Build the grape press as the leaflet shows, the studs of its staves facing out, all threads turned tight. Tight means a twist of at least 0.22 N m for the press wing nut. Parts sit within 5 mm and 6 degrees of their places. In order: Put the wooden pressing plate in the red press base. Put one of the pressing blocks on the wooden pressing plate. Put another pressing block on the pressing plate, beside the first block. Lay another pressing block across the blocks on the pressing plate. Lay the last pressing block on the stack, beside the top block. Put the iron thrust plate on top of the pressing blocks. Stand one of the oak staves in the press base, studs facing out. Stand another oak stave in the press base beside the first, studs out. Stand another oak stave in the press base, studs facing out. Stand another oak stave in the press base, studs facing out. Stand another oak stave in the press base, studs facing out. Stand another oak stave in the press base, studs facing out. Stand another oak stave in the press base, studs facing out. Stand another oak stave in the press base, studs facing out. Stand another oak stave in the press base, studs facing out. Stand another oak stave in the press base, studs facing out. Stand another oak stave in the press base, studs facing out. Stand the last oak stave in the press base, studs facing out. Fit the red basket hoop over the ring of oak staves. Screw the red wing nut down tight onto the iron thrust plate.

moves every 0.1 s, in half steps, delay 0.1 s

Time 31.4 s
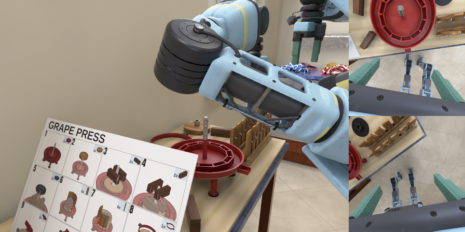C518 R615525470500600500582500558110e687494487 L551548417500600501582499558110e509509354

hold
B500499501
B502496503
B504491507
B505487510
B507483513
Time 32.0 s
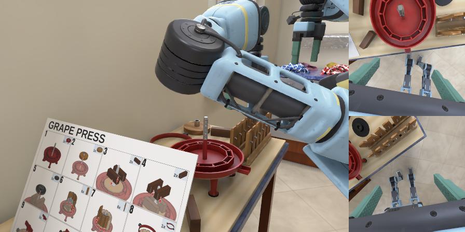C518 R615525470500600500581500559110e686494489 L551548417500600501581499559110e510509354

B508479516
B510475519
B511472521
B512470523
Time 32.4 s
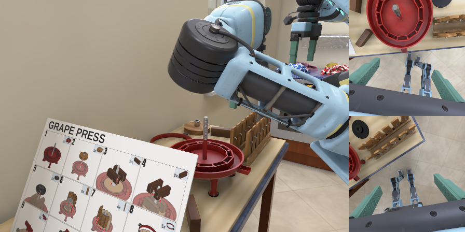C518 R615525477500600500578500563110e686494498 L554548421500600501578499562110e516509356

B513468524
B514466526
B515464527
B515463528
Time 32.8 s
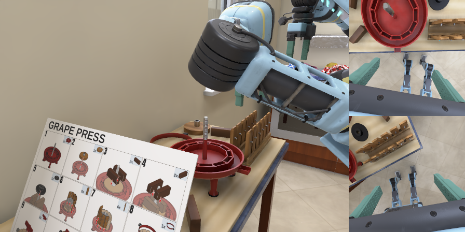C518 R615525487500600500573500568110e684494514 L559548427500600501573499568110e526509359

B515463528
B515464528
B515464528
B514465527
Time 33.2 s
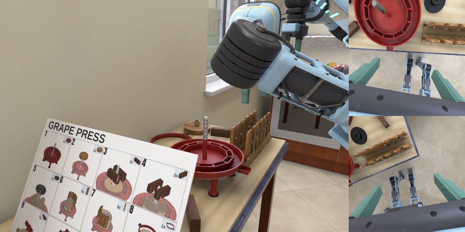C518 R614525499500600500567500574110e680494532 L563548434500600501567499574110e536509364

B513467525
B513469523
B512472522
B510475520
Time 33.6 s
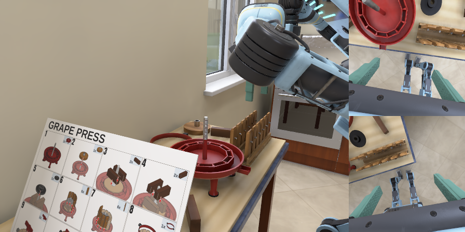C518 R613525510500600500561500579110e676494547 L567548441500600501561499579110e545509369

B508478517
B507482514
B506486511
B504490507
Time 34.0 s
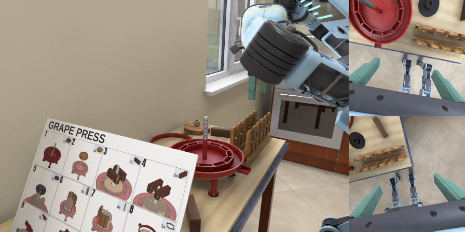C518 R611525517500600500556500583110e672494558 L569548445500600501557499582110e551509372

B502494504
hold
hold
hold
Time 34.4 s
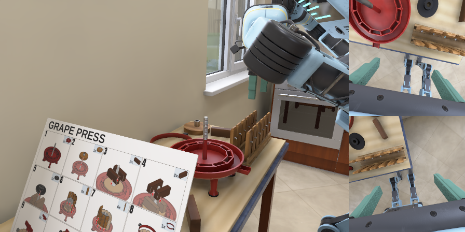C518 R610525519500600500555500583110e671495561 L569548447500600501555499583110e553509373

hold
hold
hold
hold
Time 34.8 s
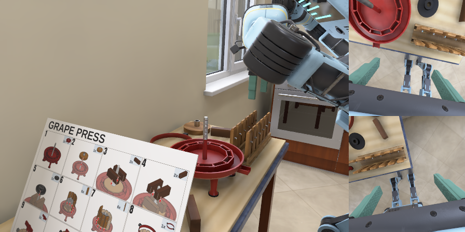C518 R610525519500600500555500583110e671494560 L569548447500600501555499583110e553509373

L497504508501510501460
L492510521503522503460
L483518538504536504460
L475526553505552506460
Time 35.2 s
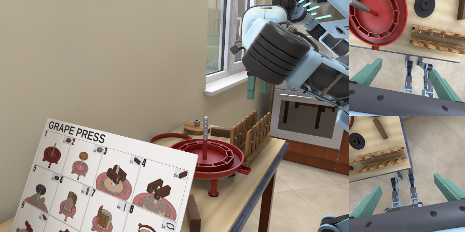C518 R610525519500600500555500583110e671494560 L569549449499600502562499578094e552510375

L470534568505570509473e484518548
L466538581508584512500e484524556
L463540589506590516500e485526560
L460542592505592517500e488528563
